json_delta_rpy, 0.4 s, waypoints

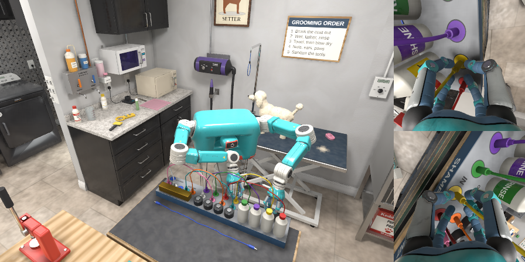R 460 -27 992, 47 5 -88, 70 -64 33, 27, tips 0 -20 123, 21 0 123, 0 20 123, -21 0 123. L 581 129 992, 26 -24 -93, -96 -4 -26, 28, tips 0 20 123, 21 0 123, 0 -21 123, -20 0 123. Base. Camera 1381 -332 1923, -87 9 -48, 11 99 -1

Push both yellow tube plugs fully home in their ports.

{"right": {"position": {"x": -0.5, "y": -0.2, "z": 2.5}, "rotation": {"roll": 0.0, "pitch": 2.3, "yaw": 0.0}, "thumb": {"thumb_x": 0.0, "thumb_y": 1.2, "thumb_z": 0.2}, "index": {"index_x": 0.7, "index_y": 0.0, "index_z": -0.1}, "middle": {"middle_x": 0.0, "middle_y": -0.1, "middle_z": 0.0}, "ring": {"ring_x": 0.1, "ring_y": 0.0, "ring_z": 0.4}}, "left": {"position": {"x": 0.3, "y": -0.7, "z": 2.8}, "rotation": {"roll": 0.9, "pitch": 0.4, "yaw": 0.0}, "grip": 0.23, "thumb": {"thumb_x": 0.0, "thumb_y": -0.4, "thumb_z": -0.1}, "index": {"index_x": -1.0, "index_y": 0.0, "index_z": 0.0}, "middle": {"middle_x": 0.0, "middle_y": 1.0, "middle_z": 0.0}, "ring": {"ring_x": 1.3, "ring_y": 0.0, "ring_z": -0.3}}, "base": {"forward": 0.3, "left": 0.0, "turn_left": 0.0}}
